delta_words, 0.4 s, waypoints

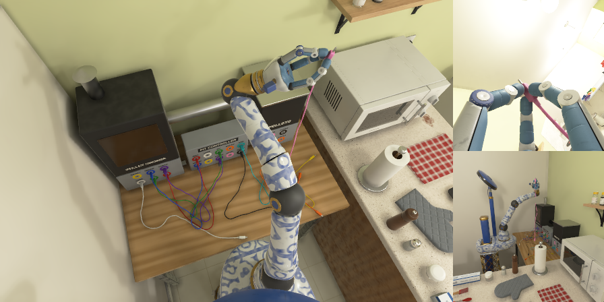R 220 472 513, 83 -56 -9, 55 83 -7, 10, tips 0 -16 147, 12 2 146, -11 3 146. Base. Camera 1335, -1 87 49, 100 1 0

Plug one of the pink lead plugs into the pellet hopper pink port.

R left 106 down 11 near 11 ccw 18 close 10t500501500i484499492m516498492
